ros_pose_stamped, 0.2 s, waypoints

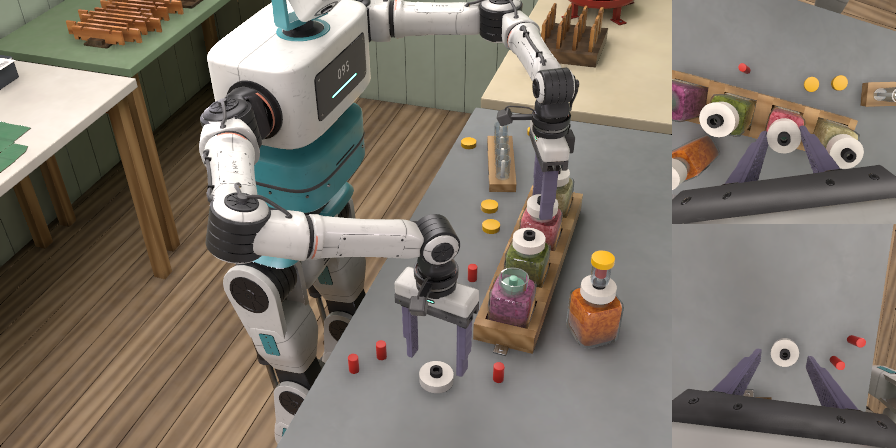R 464 -321 60, 1 0 -100, -100 9 0, 82. L 524 89 123, 0 0 -100, -46 89 0, 58. Base. Camera 825 -1224 1096, -41 68 -61, 89 46 -8
right_pose: {position: {x: 0.4642, y: -0.3213, z: 0.0601}, orientation: {x: -0.676, y: 0.737, z: -0.001, w: 0.003}}
right_gripper: {position: 0.0824}
left_pose: {position: {x: 0.5243, y: 0.0895, z: 0.1231}, orientation: {x: 0.234, y: -0.972, z: 0.001, w: 0.002}}
left_gripper: {position: 0.0577}
base: {forward: 0.0000, left: 0.0000, turn_left: 0.000}

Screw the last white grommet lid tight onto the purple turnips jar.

right_pose: {position: {x: 0.4644, y: -0.3210, z: 0.0600}, orientation: {x: -0.676, y: 0.737, z: -0.001, w: 0.002}}
left_pose: {position: {x: 0.5244, y: 0.0892, z: 0.1240}, orientation: {x: 0.122, y: -0.992, z: 0.002, w: 0.000}}
left_gripper: {position: 0.0478}
